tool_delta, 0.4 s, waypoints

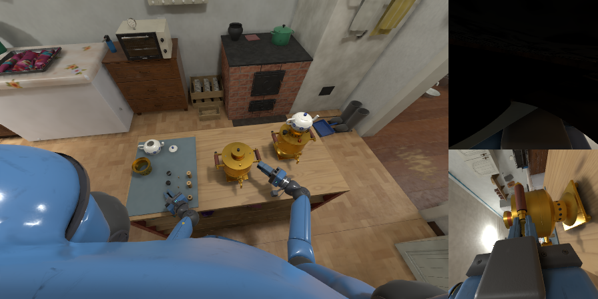R 183 717 395, -73 0 68, 0 100 0, 12. L -305 853 298, -69 34 64, -68 -1 -73, 13. Base. Head 14 56. Camera 881, 0 83 56, 100 0 0

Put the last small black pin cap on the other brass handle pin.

R501500499500500500488 L428379462505546492488 B500500500
